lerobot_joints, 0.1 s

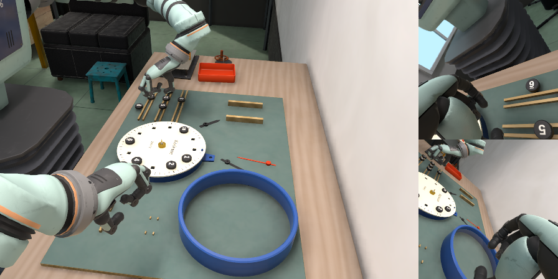R joints 67 98 -70 104 -39 46 95, 490 -310 172, 15 27 -95, 45 84 31, 17, tips 14 18 90, 14 60 92, 5 37 62. L joints 69 59 -64 102 149 -101 -59, 400 163 75, -2 -1 -100, 79 61 -2, 21, tips 14 -16 91, 14 -63 92, 5 -37 62. Torso joints 215. Base. Camera 622 -597 520, -8 79 -60, 99 12 3
{"right_j1.pos": 67.5, "right_j2.pos": 97.6, "right_j3.pos": -70.3, "right_j4.pos": 103.9, "right_j5.pos": -38.9, "right_j6.pos": 45.8, "right_j7.pos": 95.0, "right_grip.pos": 21, "right_thumb_x.pos": 13.6, "right_thumb_y.pos": 18.4, "right_thumb_z.pos": 90.3, "right_index_x.pos": 14.0, "right_index_y.pos": 59.6, "right_index_z.pos": 91.9, "right_middle_x.pos": 5.1, "right_middle_y.pos": 36.8, "right_middle_z.pos": 62.0, "left_j1.pos": 69.3, "left_j2.pos": 59.5, "left_j3.pos": -64.3, "left_j4.pos": 101.6, "left_j5.pos": 148.5, "left_j6.pos": -100.6, "left_j7.pos": -59.4, "left_grip.pos": 26, "left_thumb_x.pos": 14.1, "left_thumb_y.pos": -16.0, "left_thumb_z.pos": 90.6, "left_index_x.pos": 13.8, "left_index_y.pos": -62.5, "left_index_z.pos": 91.8, "left_middle_x.pos": 5.4, "left_middle_y.pos": -36.8, "left_middle_z.pos": 61.9, "t1.pos": 214.7, "forward.pos": 0.0, "left.pos": 0.0, "turn_left.pos": 0.0}

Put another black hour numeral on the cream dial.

{"right_j1.pos": 67.5, "right_j2.pos": 97.5, "right_j3.pos": -70.3, "right_j4.pos": 103.8, "right_j5.pos": -38.9, "right_j6.pos": 45.8, "right_j7.pos": 95.0, "right_grip.pos": 21, "right_thumb_x.pos": 13.1, "right_thumb_y.pos": 18.1, "right_thumb_z.pos": 90.3, "right_index_x.pos": 13.5, "right_index_y.pos": 60.2, "right_index_z.pos": 92.0, "right_middle_x.pos": 5.1, "right_middle_y.pos": 36.9, "right_middle_z.pos": 61.9, "left_j1.pos": 67.4, "left_j2.pos": 61.1, "left_j3.pos": -64.9, "left_j4.pos": 99.3, "left_j5.pos": 150.5, "left_j6.pos": -106.8, "left_j7.pos": -66.3, "left_grip.pos": 27, "left_thumb_x.pos": 14.2, "left_thumb_y.pos": -16.6, "left_thumb_z.pos": 90.7, "left_index_x.pos": 13.8, "left_index_y.pos": -62.7, "left_index_z.pos": 91.8, "left_middle_x.pos": 5.4, "left_middle_y.pos": -36.9, "left_middle_z.pos": 62.0, "t1.pos": 214.7, "forward.pos": -0.1, "left.pos": -0.1, "turn_left.pos": 0.0}
